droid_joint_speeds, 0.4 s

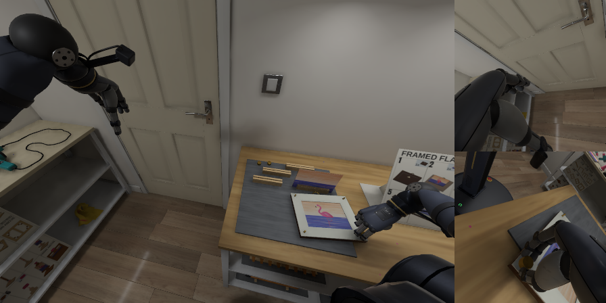R joints -35 64 24 71 106 -91 -123, 241 -580 46, 0 0 -100, 3 100 0, 14, tips 15 31 124, 24 60 125, 7 60 125, -10 40 63, -21 39 57. L joints 92 32 -63 93 61 -97 51, 610 142 441, 0 0 -100, -100 0 0, 96, tips 15 12 123, 21 -106 124, 4 -106 125, -13 -107 122, -28 -104 102. Torso joints 767. Base. Camera 131 -24 686, 72 -21 -66, -28 -96 0

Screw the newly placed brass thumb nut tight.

[-0.52, -0.60, 0.74, 0.57, -0.15, 0.90, 1.59, 0.99, 0.002, 0.008, -0.004, -0.001, -0.002, -0.002, 0.000, 0.000, 0.000, 0.000, 0.000, -0.007, -0.001, 0.000, -0.005, 0.00, 0.00, 0.00, -0.01, 0.00, 0.00, 0.00, 0.00, 0.000, 0.000, 0.000, 0.000, 0.000, 0.000, 0.000, 0.000, 0.000, 0.000, 0.000, 0.000, 0.000, 0.000, 0.000, 0.000, 0.000, 0.000, 0.000]
